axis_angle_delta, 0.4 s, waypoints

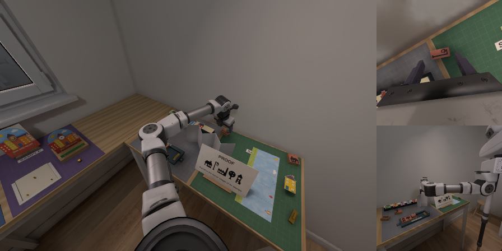R 816 -305 68, 22 -32 -92, -82 -57 0, 76. Base. Camera 254 -10 592, 75 -9 -65, -11 -99 0

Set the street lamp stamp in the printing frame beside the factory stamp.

position: 0.6 -1.2 -3.5; rotation: -0.99 0.11 -0.12 0.4
